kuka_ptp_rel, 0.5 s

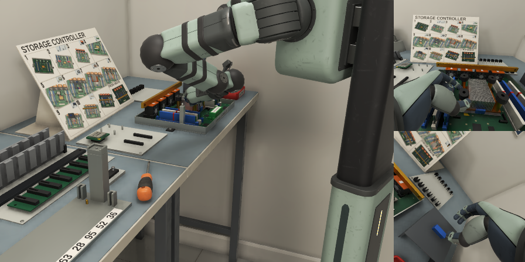R joints 117 15 4 68 -10 -16 -30, 673 -248 137, 1 -1 -100, 94 35 1, 28, tips 13 19 104, 20 60 106, 5 59 105, -8 34 55. L joints 71 22 60 115 -19 91 -18, 473 1 60, 55 -53 -64, -69 -72 0, 13, tips 13 -23 103, 13 -61 105, 5 -37 54, -8 -35 48. Torso joints 804. Base. Camera -434 1052 481, 61 -71 -36, -75 -66 2

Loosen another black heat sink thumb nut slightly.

R: PTP_REL {A1 0.04, A2 -0.03, A3 0.00, A4 0.06, A5 0.03, A6 0.04, A7 0.01}
R: GRIP(28.8)
L: PTP_REL {A1 -0.51, A2 2.80, A3 4.06, A4 2.39, A5 0.84, A6 -1.92, A7 -4.68}
L: GRIP(21.9)
L: SET_thumb({thumb_x 0.0, thumb_y 0.2, thumb_z 1.0})
L: SET_index({index_x -0.1, index_y 2.7, index_z 0.0})
L: SET_middle({middle_x 0.0, middle_y -0.2, middle_z 3.7})
L: SET_ring({ring_x 0.0, ring_y 0.9, ring_z 3.7})
